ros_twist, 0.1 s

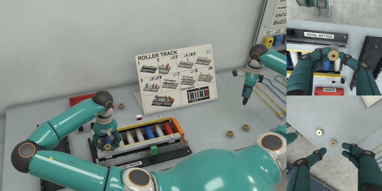R 440 -395 173, 0 0 -100, 76 -64 0, 39, tips 0 -29 145, 12 28 146, -12 27 146. L 389 259 126, 0 1 -100, -5 100 0, 21, tips 0 19 145, 12 -18 146, -12 -19 147. Base. Camera -399 370 1003, 75 -25 -62, -31 -95 0

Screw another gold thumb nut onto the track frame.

right_twist: {linear: {x: 0.000, y: 0.000, z: 0.000}, angular: {x: 0.00, y: 0.00, z: 0.00}}
right_gripper: {position: 0.039}
right_thumb: {thumb_x: 0.000, thumb_y: 0.000, thumb_z: 0.000}
right_index: {index_x: 0.000, index_y: 0.000, index_z: 0.000}
right_middle: {middle_x: 0.000, middle_y: 0.000, middle_z: 0.000}
left_twist: {linear: {x: 0.001, y: -0.001, z: -0.023}, angular: {x: 0.00, y: 0.00, z: 0.00}}
left_gripper: {position: 0.005}
left_thumb: {thumb_x: 0.000, thumb_y: 0.000, thumb_z: 0.000}
left_index: {index_x: 0.000, index_y: 0.000, index_z: 0.000}
left_middle: {middle_x: 0.000, middle_y: 0.000, middle_z: 0.000}
cmd_vel: {linear: {x: 0.000, y: 0.000}, angular: {z: 0.00}}
